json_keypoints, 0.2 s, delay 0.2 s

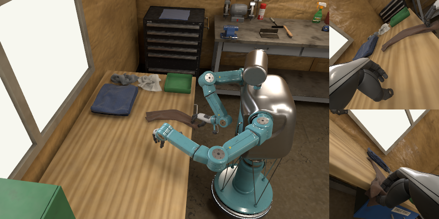R 423 -43 825, 47 -22 -86, 78 -36 52, 20, tips 15 30 124, 21 65 125, 4 66 125. L 618 240 903, 0 0 -100, -57 82 0, 31, tips 15 -24 124, 21 -70 125, 4 -70 125. Base. Camera 444 1212 1979, 11 -76 -64, -99 -15 1
{"right": {"points": [367.0, -16.6, 928.0, 407.6, -35.6, 814.9, 438.9, -49.9, 835.7], "thumb": [15.4, 30.5, 124.4], "index": [20.8, 65.3, 125.4], "middle": [4.2, 66.1, 124.8]}, "left": {"points": [618.4, 240.0, 1022.9, 603.6, 260.8, 902.9, 632.9, 218.9, 902.9], "thumb": [14.7, -23.9, 124.2], "index": [20.8, -69.9, 125.3], "middle": [3.7, -70.1, 125.1]}, "base": [0.0, 0.0, 0.000]}

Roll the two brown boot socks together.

{"right": {"points": [374.5, -20.2, 930.9, 408.2, -35.4, 813.9, 448.7, -53.7, 839.2], "thumb": [15.3, 25.5, 124.5], "index": [20.8, 68.9, 125.3], "middle": [4.2, 68.6, 125.6]}, "left": {"points": [619.1, 239.7, 1022.3, 604.1, 260.6, 902.3, 633.6, 218.6, 902.2], "thumb": [14.9, -23.7, 124.2], "middle": [3.8, -69.4, 125.1]}, "base": [0.1, 0.0, 0.000]}
